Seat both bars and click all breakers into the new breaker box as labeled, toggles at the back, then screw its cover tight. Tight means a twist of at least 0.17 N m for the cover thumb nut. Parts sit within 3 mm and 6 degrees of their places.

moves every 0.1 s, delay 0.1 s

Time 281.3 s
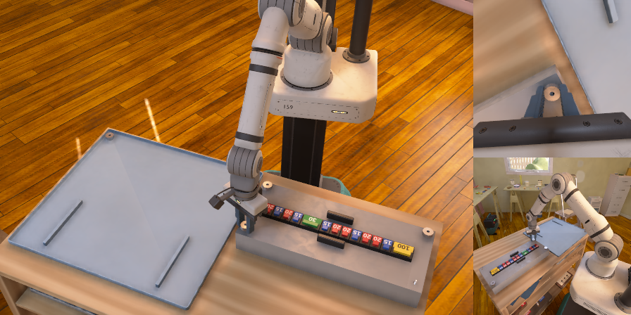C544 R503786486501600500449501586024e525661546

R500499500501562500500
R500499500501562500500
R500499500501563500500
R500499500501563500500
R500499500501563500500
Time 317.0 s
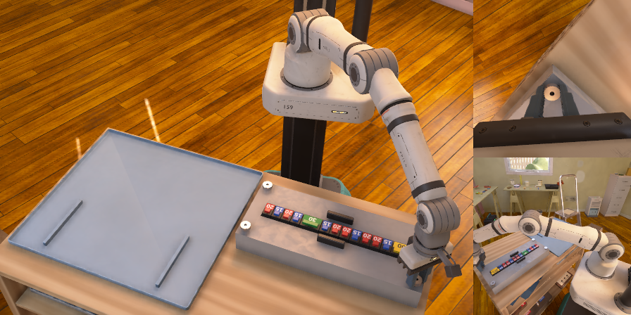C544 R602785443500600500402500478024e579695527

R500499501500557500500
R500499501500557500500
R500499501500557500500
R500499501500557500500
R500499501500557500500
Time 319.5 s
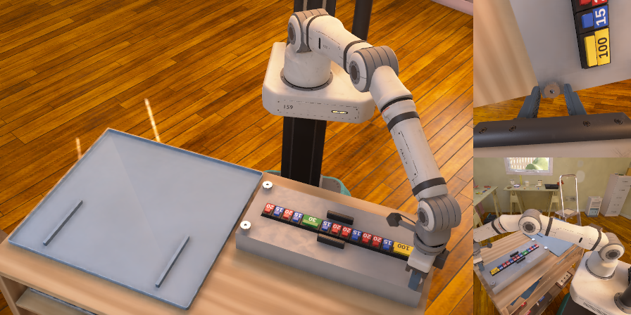C544 R602781443500600500554500584038e579691529

R496455519
R494459526
R494467526
R495474522
R497484516
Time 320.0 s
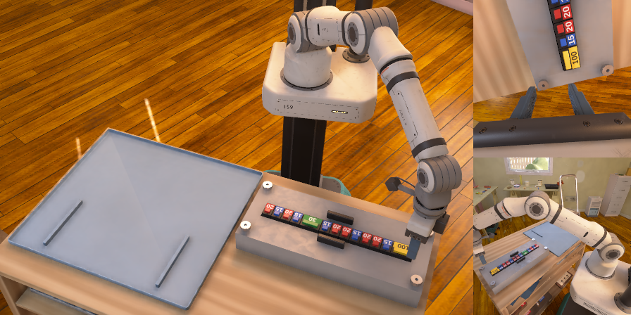C544 R600763453500600500554500584057e576672537

R498490510
R499496505
R499498501
hold
hold
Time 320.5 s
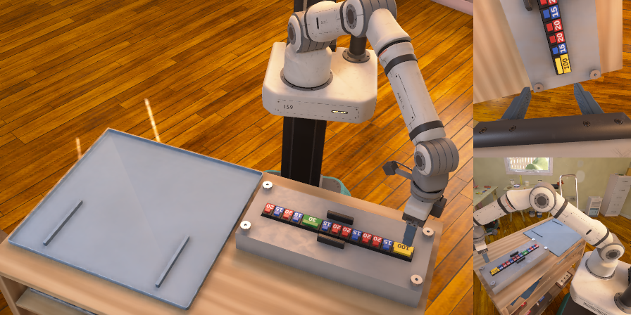C544 R598758458500600500554500584070e575666541

hold
hold
hold
hold
hold
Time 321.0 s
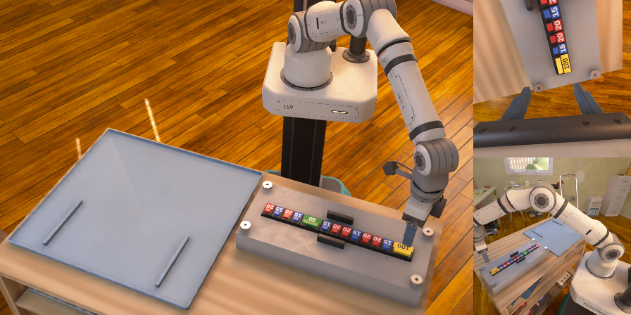C544 R598758458500600500554500584070e575666541

hold
hold
hold
hold
hold
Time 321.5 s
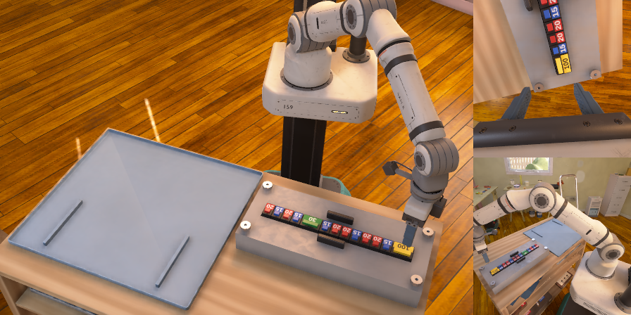C544 R598758458500600500554500584070e575666541

done
